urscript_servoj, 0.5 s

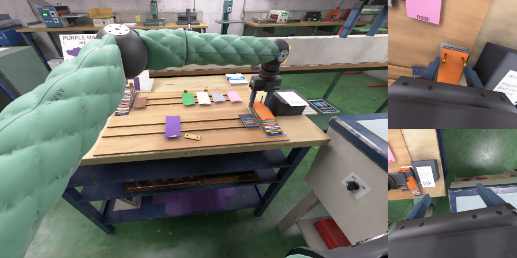R joints 0 113 14 92 114 -102 7, 599 -718 308, 0 0 -100, 0 -100 0, 110. L joints 104 -16 -97 71 107 -84 78, 644 -447 44, 0 0 -100, -14 -99 0, 57. Torso joints 472. Camera 142 -29 400, 74 -18 -65, -24 -97 -1
servoj([0.0072, 1.9721, 0.2479, 1.6013, 1.9845, -1.7878, 0.1266]) # right
rq_move(0) # right
servoj([1.8220, -0.2872, -1.7013, 1.2407, 1.8602, -1.4574, 1.3541]) # left
rq_move(122) # left
set_torso([0.472])

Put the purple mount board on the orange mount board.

servoj([1.8358, -0.2817, -1.6833, 1.2417, 1.8675, -1.4760, 1.3533]) # left
rq_move(87) # left
